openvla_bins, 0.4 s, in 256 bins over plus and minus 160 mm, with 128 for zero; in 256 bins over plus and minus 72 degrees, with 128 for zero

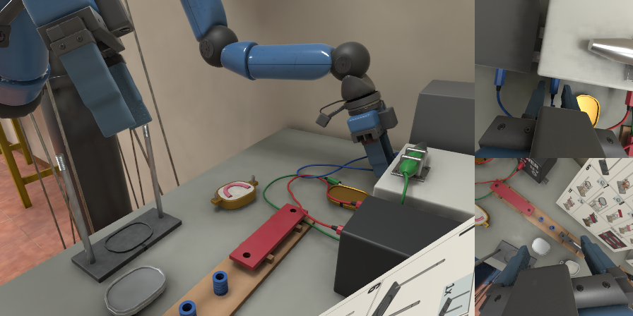R -114 -42 326, 41 89 19, 13 15 -98, 94. L 301 18 638, 37 92 14, -62 36 -70, 32. Base. Camera 354, -4 -91 -42

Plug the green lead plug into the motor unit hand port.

128 128 128 128 128 128 255 118 115 129 128 129 128 86 128 128 128
